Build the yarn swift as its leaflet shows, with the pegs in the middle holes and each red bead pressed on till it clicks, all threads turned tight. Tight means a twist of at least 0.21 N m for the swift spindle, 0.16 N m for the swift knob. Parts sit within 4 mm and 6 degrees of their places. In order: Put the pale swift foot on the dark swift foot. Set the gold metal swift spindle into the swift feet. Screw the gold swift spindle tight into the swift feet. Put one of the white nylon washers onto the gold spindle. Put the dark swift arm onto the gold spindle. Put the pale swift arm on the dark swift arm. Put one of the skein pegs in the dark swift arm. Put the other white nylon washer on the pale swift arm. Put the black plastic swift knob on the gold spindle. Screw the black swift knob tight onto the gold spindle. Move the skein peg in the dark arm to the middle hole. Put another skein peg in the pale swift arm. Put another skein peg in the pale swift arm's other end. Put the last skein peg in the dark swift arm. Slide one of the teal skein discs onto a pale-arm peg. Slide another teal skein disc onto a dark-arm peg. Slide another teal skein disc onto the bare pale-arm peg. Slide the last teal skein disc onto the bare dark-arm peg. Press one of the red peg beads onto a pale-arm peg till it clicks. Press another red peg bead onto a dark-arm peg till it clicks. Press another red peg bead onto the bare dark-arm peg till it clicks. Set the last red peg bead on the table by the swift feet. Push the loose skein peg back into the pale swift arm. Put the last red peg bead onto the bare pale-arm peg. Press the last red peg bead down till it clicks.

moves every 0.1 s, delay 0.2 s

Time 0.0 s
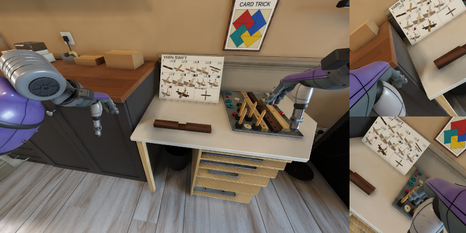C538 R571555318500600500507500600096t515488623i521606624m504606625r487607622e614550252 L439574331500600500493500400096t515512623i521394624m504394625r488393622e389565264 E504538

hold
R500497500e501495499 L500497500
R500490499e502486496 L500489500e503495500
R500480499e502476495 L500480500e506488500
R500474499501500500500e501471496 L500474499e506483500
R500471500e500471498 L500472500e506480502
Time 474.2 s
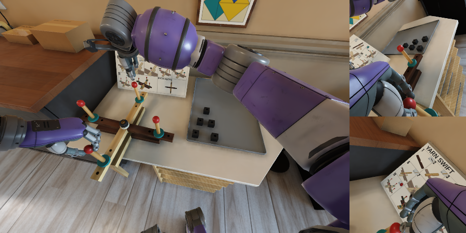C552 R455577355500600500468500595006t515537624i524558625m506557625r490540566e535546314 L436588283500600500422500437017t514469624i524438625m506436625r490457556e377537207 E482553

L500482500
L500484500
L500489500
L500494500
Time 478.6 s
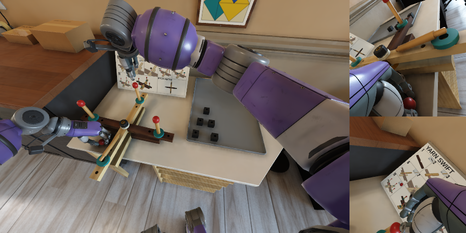C552 R455577355500600500468500595006t515537624i524558625m506557625r490540566e535546314 L419626306500600500408500460021t515471625i524436626m506434625r490457556e384554231 E482553

Lt501502500m500502500
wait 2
L500498500t500504500i500497500m500498500
L500495500t500506499i500495500m500495500r500502505
L500488500m500495500r500501505
L500482500t500502500r500501506
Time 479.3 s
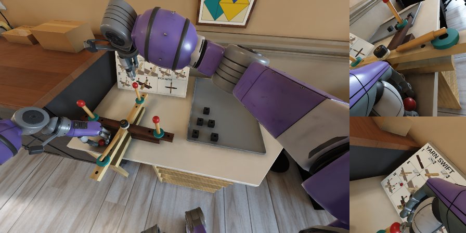C552 R455577355500600500468500595006t515537624i524558625m506557625r490540566e535546314 L419626306500600500408500460026t515474625i524433626m506434625r490457556e384554231 E482553

L501475500500502500500r500501505
L502468499500505500500t500499501r500501505e496485499
L504461497500509500500t500499500m500499500e497484503
L506459495500513500500e498485504
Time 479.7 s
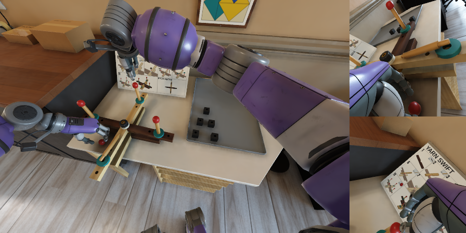C552 R455577355500600500468500595006t515537624i524558625m506557625r490540566e535546314 L419619306500600500408500461035t515479624i524429626m506429625r490459563e383551230 E482553

L506466495500513500500e499488505
L504475497499510500500
L502487498499505500500
hold
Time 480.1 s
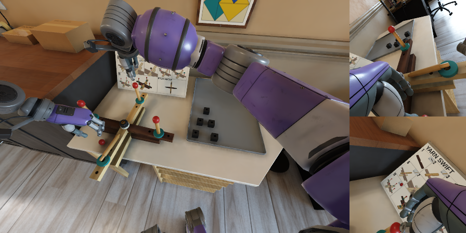C552 R455578355500600500468500595006t515537624i524558625m506557625r490540566e535546314 L421604305500600501403500475034t515478624i524429626m506428625r490459566e381545231 E482553

L500500500
hold
hold
Lt499504501i499495501m500504498
Lt499514502i497484502m499516487
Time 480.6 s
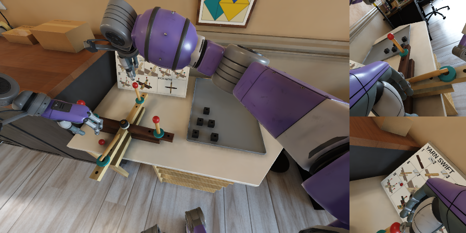C552 R455577355500600500468500595006t515537624i524558625m506557625r490540566e535546314 L421600304500600500402500480034t515478624i524429626m506428625r490459566e382544232 E482553

Lt500525501i496473500m499524471
Lt501528498i495473497m500523456
Lt501521497i494481496m501513467
Lm501501482
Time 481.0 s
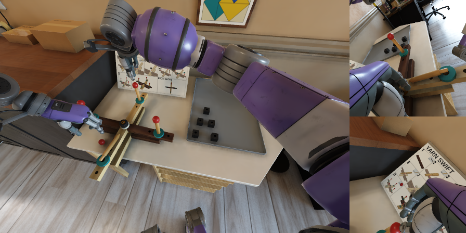C552 R455577355500600500468500595006t515537624i524558625m506557625r490540566e535546314 L421600304500600500402500480053t515496626i521408627m505449604r490459566e382544232 E482553

Lm501500492
Li499500500m500500496
Lt500498500i500503501
L502499500498501499500t500493501i500508502
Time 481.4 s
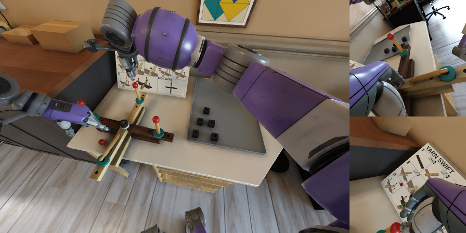C552 R455577355500600500468500595006t515537624i524558625m506557625r490540566e535546314 L421600304500600500402500480072t516511623i515394624m506456576r490459566e382544232 E482553

L504498500496503499500t500488501i500511502
L506497500493505499500t500485501i500512501
L509497500491506499500t499487500i499512500
L512496499488508498500t499488500i500510500
